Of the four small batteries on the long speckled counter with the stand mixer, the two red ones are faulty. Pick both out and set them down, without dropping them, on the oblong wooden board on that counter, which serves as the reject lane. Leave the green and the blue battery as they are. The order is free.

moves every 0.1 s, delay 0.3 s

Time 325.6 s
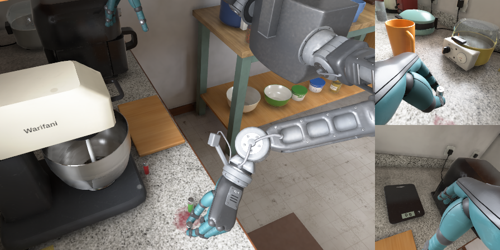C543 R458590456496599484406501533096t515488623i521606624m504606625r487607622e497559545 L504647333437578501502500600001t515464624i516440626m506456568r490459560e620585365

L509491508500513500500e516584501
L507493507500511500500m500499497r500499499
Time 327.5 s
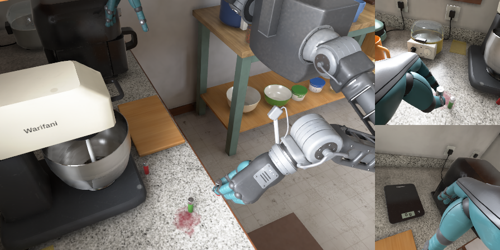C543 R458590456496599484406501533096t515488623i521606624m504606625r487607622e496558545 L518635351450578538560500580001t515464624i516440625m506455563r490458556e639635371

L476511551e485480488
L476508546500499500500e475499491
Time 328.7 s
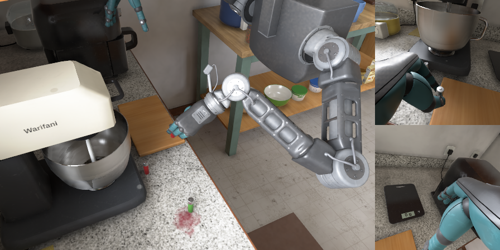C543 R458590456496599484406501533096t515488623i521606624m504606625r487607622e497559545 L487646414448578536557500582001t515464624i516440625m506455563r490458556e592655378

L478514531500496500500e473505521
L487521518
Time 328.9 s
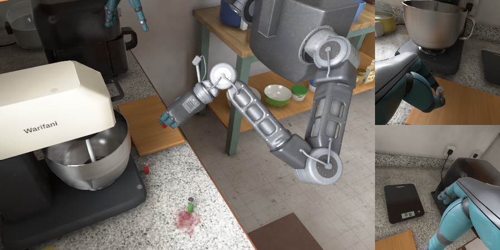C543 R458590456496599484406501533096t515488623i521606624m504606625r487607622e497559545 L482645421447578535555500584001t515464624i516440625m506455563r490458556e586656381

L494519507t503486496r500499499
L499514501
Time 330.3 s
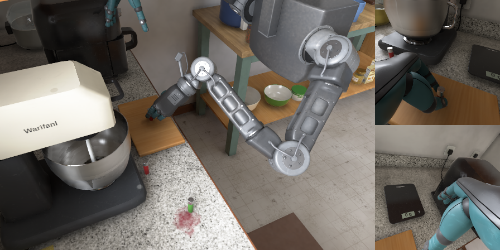C543 R458590456496599484406501533096t515488623i521606624m504606625r487607622e497558545 L472652435445578531549500587008t517468625i515436625m506455563r490457555e574660391

Lt499500500m500500506r500500505
Lm500500503
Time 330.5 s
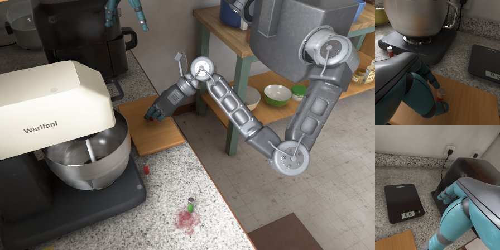C543 R458590456496599484406501533096t515488623i521606624m504606625r487607622e497558545 L472652435445578531550500587019t517476624i515429625m506456567r490459560e573660391

L500499500m500500502
L501493499
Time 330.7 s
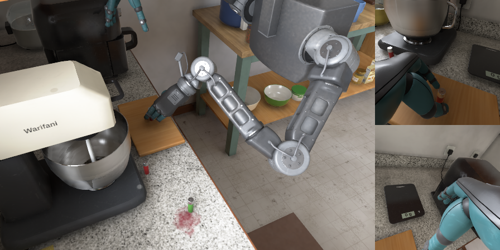C543 R458590456496599484406501533096t515488623i521606624m504606625r487607622e497558545 L472652435445578531550500587020t516478625i515429625m506456571r490460564e573660391

L503485498
L507473494500499500500
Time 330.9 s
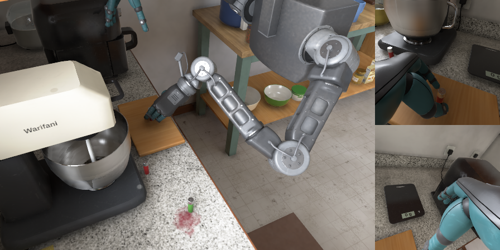C543 R458590456496599484406501533096t515488623i521606624m504606625r487607622e497558545 L472652435445578531550500587019t516477624i515429625m506457573r490459566e573660391

L510463489500498500500e491485493
L509470477500492499500e494485491
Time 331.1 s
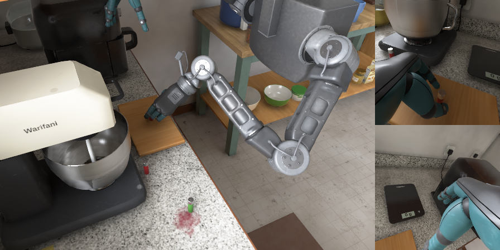C543 R458590456496599484406501533096t515488623i521606624m504606625r487607622e497558545 L472650435445578531550500587019t516477624i515429625m506456574r490459566e573659391

L505487464500485499500e500491492
L503500459500481498500e503496494
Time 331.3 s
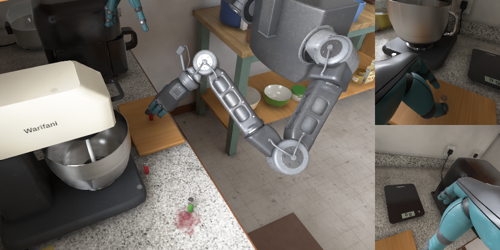C543 R458590456496599484406501533096t515488623i521606624m504606625r487607622e497558545 L474644433445578531549500587019t515477624i515429625m506456574r490459566e572658390

L502503459500480498500e502496496
L503504462500480498500
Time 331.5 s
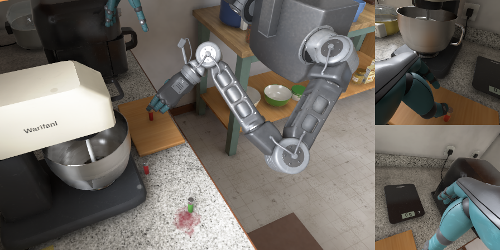C543 R458590456496599484406501533096t515488623i521606624m504606625r487607622e497558545 L475639427443578527543500590019t515477624i515429625m506456574r490459566e570655388

L504504465499480499500
L506505469499480499500
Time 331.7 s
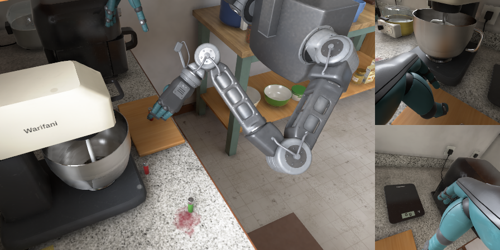C543 R458590456496599484406501533096t515488623i521606624m504606625r487607622e497558545 L476639416441579517526499597019t515477624i515429625m506456574r490459566e571653387

L507504473499481498500e497495498
L507503480500483498500e499468478
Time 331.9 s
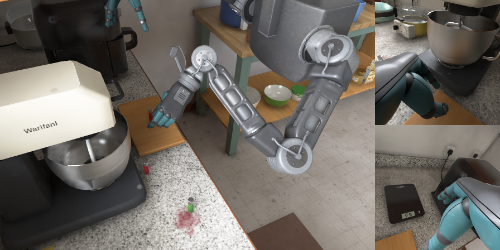C543 R458590456496599484406501533096t515488623i521606624m504606625r487607622e497558545 L476640410440579511516499599019t515477624i515429625m506456574r490459566e571653386

L507502484500485499500e503442463
L508502483499485499500e504433465
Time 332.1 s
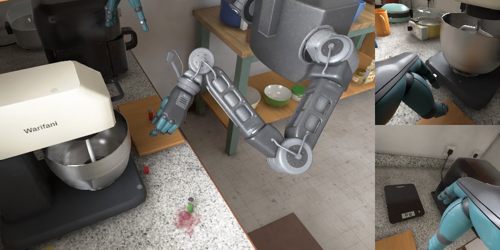C543 R458590456496599484406501533096t515488623i521606624m504606625r487607622e496558545 L477641403439580502501499600019t515477624i515429625m506456574r490459566e571653386

L510504484500484498500e502432475
L511504485501483498500e499437485
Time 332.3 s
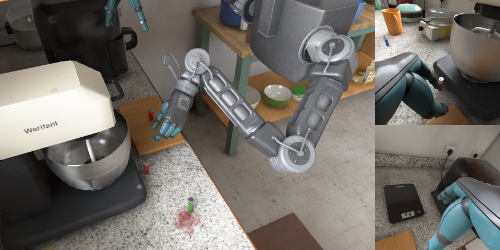C543 R458590456496599484406501533096t515488623i521606624m504606625r487607622e496558545 L479642400441580495490499599019t515477624i515429625m506456574r490459566e571648383

L510503487501485499500e498452493
L508503491500489499500e499468497
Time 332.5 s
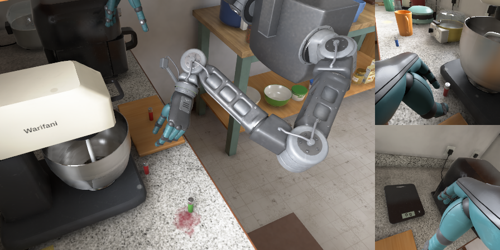C543 R458590456496599484406501533096t515488623i521606624m504606625r487607622e497559545 L480643396442581488479500598019t515477624i515429625m506456574r490459566e572634375

L505502496500494499500e498485500
Le499493500
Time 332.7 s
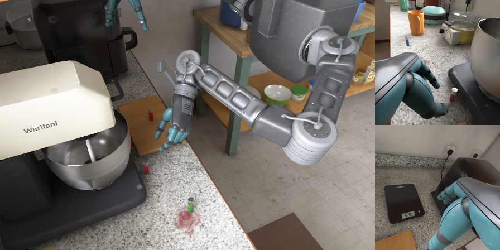C543 R458590456496599484406501533096t515488623i521606624m504606625r487607622e497559545 L483643392445581481467500594019t515477624i515429625m506456574r490459566e572621372

hold
hold
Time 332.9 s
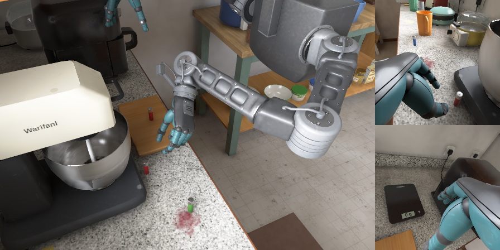C543 R458590456496599484406501533096t515488623i521606624m504606625r487607622e496558545 L484644390446581477460500592019t515477624i515429625m506456574r490459566e572614371

L492506493
L484514487
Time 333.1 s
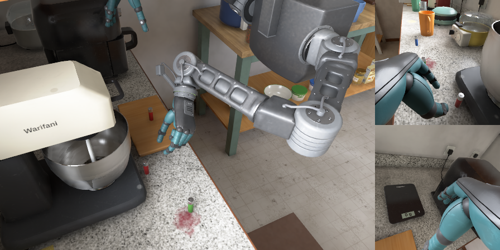C543 R458590456496599484406501533096t515488623i521606624m504606625r487607622e497559545 L485644390447581476460500591019t515477624i515429625m506456574r490459566e571612371

L477521484
L475523486500500500500
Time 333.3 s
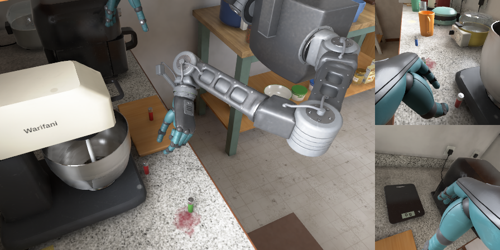C543 R458590456496599484406501533096t515488623i521606624m504606625r487607622e497559545 L484644390447581477460500592019t515477624i515429625m506456574r490459566e571612371

L479520489
L487514493
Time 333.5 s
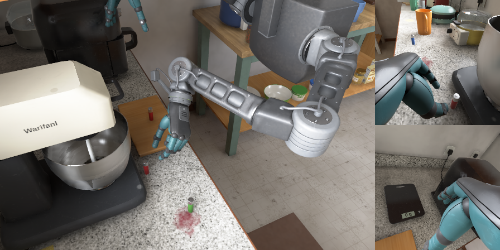C543 R458590456496599484406501533096t515488623i521606624m504606625r487607622e497559545 L480648387447582477460500592019t515477624i515429625m506456574r490459566e571613371

L494507497
L498503499
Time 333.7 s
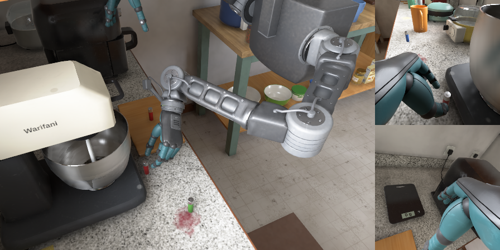C543 R458590456496599484406501533096t515488623i521606624m504606625r487607622e497559545 L475653384447582477460500591019t515477624i515429625m506456574r490459566e568615373

hold
hold
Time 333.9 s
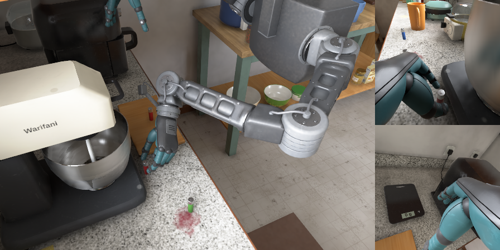C543 R458590456496599484406501533096t515488623i521606624m504606625r487607622e497559545 L473655383447582477460500591019t515477624i515429625m506456574r490459566e567616374

Lt500496500i500505500
hold
Lt500496500i500505500
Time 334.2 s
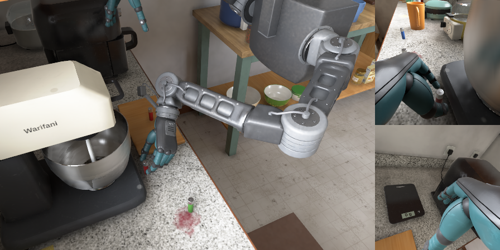C543 R458590456496599484406501533096t515488623i521606624m504606625r487607622e497559545 L472655383447582477460500592019t515477624i515429625m506456574r490459566e567617374

Lt500496500i500505500
Lt499496500i500505500
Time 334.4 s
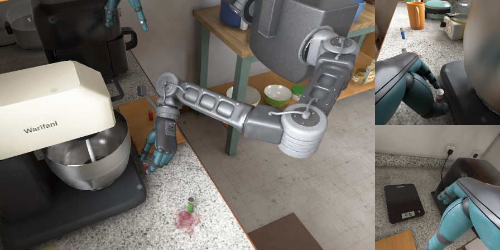C543 R458590456496599484406501533096t515488623i521606624m504606625r487607622e497559545 L472655383447582477460500592015t516474624i515432625m506456574r490459566e567617374

Lt499496500i500505500
Lt499496500i500505500
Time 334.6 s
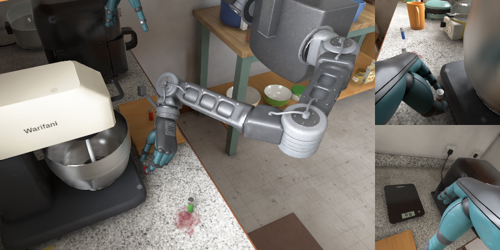C543 R458590456496599484406501533096t515488623i521606624m504606625r487607622e497559545 L473655383447582477460500592013t516473624i515434625m506456574r490459566e567617374

Lt500496500i500505500
Lt500496500i500506500
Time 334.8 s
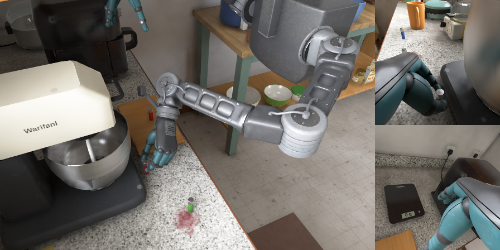C543 R458590456496599484406501533096t515488623i521606624m504606625r487607622e497559545 L473655383447582477460500592009t515470624i515437626m506456574r490459566e567617374

Lt500499500i500502500
Lt501494498i501507497r500500499
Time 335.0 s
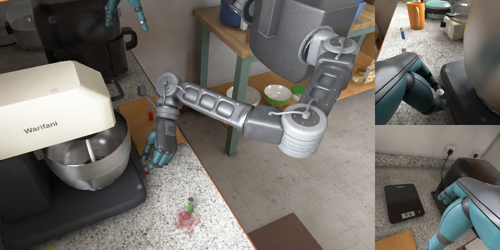C543 R458590456496599484406501533096t515488623i521606624m504606625r487607622e497559545 L473655383447582477460500592005t515468624i516440626m506456574r490459566e567617374

Lt501489496i502511495m500500497r500500497
L500499500t502485495i503514494
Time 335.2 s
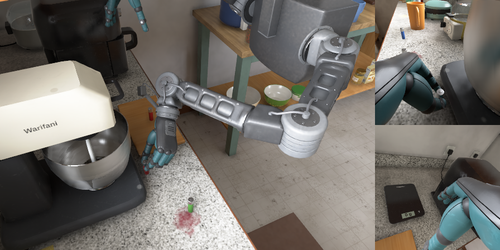C543 R458590456496599484406501533096t515488623i521606624m504606625r487607622e497559545 L473655383447582477460500592004t515468625i516441626m506456574r490459566e567617374

L500491500i502513495m500500497r500500497
L501481501m500500497r500500497e500489499
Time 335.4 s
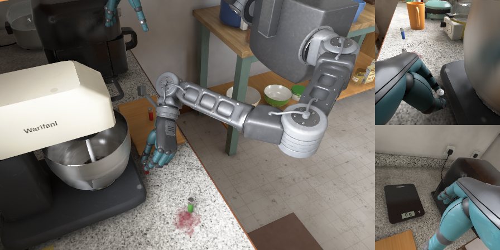C543 R458590456496599484406501533096t515488623i521606624m504606625r487607622e497559545 L473655383447582477460500592003t515467624i516442626m506456574r490459565e567617374

L508470503m500500497e503485497
L515464506m500500497r500500497e507485495
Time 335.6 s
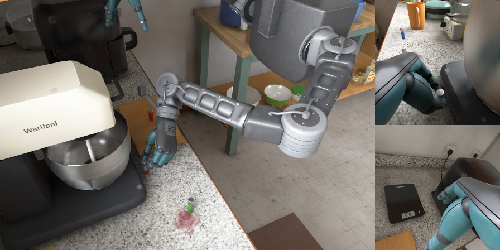C543 R458590456496599484406501533096t515488623i521606624m504606625r487607622e497559545 L473655383447582477460500592002t515467624i517443625m506456571r490459563e567617374

L518470508e509489494
L516479508m500500497r500499497e508492495
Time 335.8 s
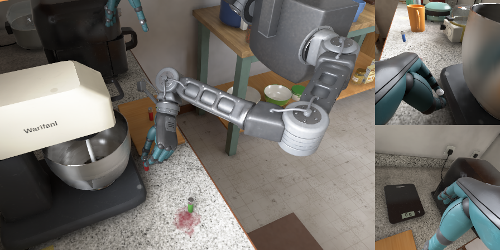C543 R458590456496599484406501533096t515488623i521606624m504606625r487607622e497559545 L473650383447582477460500592002t515467624i516443625m507456570r490459561e567615374

L511491505
hold
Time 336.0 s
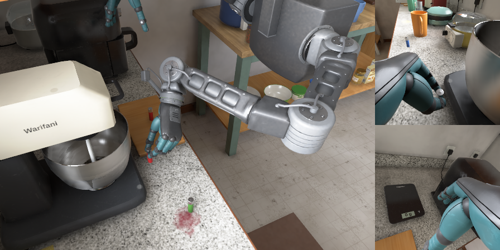C543 R458590456496599484406501533096t515488623i521606624m504606625r487607622e496558545 L478641385447581477460500592002t515467624i516443625m507456568r490459559e569611372

Lm500500497r500499498
hold
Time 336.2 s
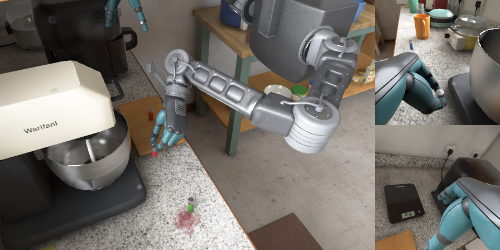C543 R458590456496599484406501533096t515488623i521606624m504606625r487607622e496559545 L480639386447581477460500592002t515467624i516443625m507456567r490459558e570610372

L499500502
L498501512500503500500
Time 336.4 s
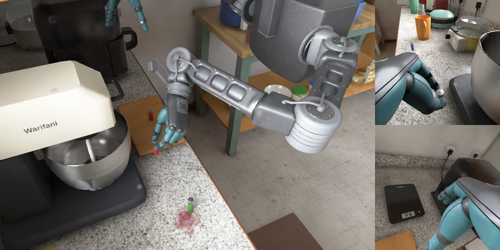C543 R458590456496599484406501533096t515488623i521606624m504606625r487607622e497558545 L480639386447581477460500592002t515467624i516443625m507456566r490458557e570610372

L497502524500508500500
L496503539500513500500
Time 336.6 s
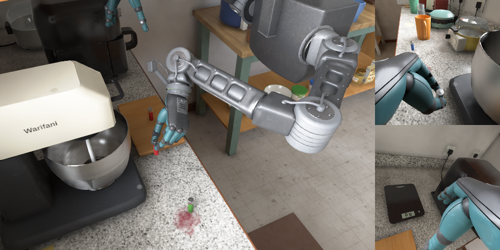C543 R458590456496599484406501533096t515488623i521606624m504606625r487607622e497558545 L480639386447582477460500591002t515467624i516443625m507456563r490457556e570610372

L495503549500516500500e487500508
L495505554500519500500e487499508
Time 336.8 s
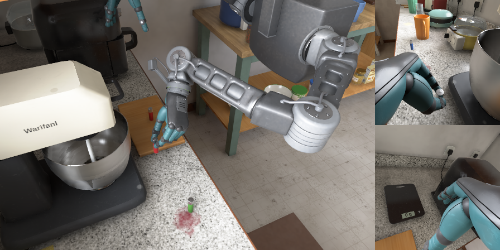C543 R458590456496599484406501533096t515488623i521606624m504606625r487607622e497558545 L480639389446582478462500593002t515467624i516443625m507456563r490457556e570610372

Re500499500 L496509550500519500500e490502506
L498518536501515500500e494509505
